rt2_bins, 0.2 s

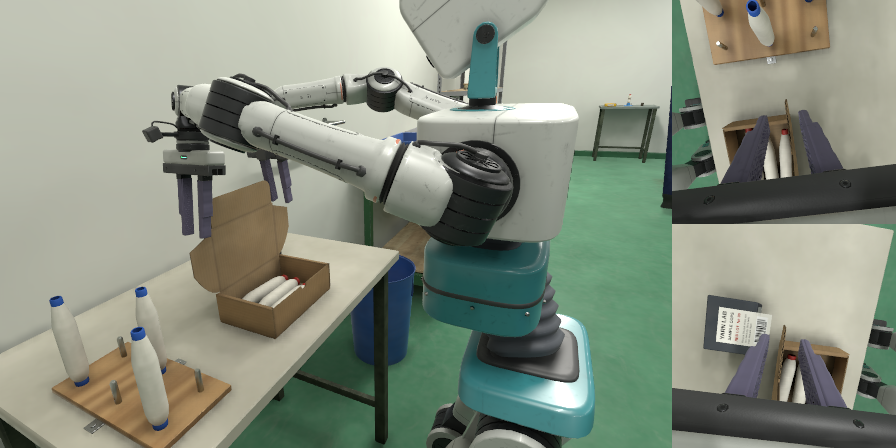R 599 -138 235, 0 -17 -98, -100 0 0, 39. L 595 168 243, -1 16 -99, 100 0 -1, 39. Base. Camera -34 701 515, 46 -83 -33, -88 -47 -4

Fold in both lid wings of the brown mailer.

0 128 128 128 128 128 128 178 130 128 126 128 128 128 177 128 128 128
